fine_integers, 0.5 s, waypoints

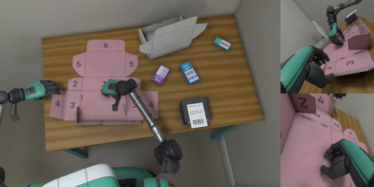R 546 -26 818, -3 -6 -100, 43 90 -7, 23, tips 15 28 124, 21 66 125, 4 66 125, -12 66 122, -28 69 109. L 544 247 884, 16 -44 -88, -27 84 -47, 38, tips 16 -24 123, 21 -77 125, 4 -77 125, -12 -77 122, -27 -79 109. Base. Camera 127 -153 2111, 31 -1 -95, -5 -100 0
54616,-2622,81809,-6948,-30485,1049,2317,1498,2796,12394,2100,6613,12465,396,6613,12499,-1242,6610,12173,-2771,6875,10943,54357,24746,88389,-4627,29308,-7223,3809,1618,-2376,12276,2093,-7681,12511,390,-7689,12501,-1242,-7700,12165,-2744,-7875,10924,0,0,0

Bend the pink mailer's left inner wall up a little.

54017,-2994,79559,-6764,-30263,1670,2891,1512,2791,12395,2297,7697,12799,402,6608,12557,-1244,6604,12176,-2762,6860,10941,54528,24113,87751,-4646,29332,-7456,3518,1985,-2542,12412,2091,-7640,12476,390,-7702,12505,-1244,-7688,12162,-2744,-7877,10922,-3,-10,-3
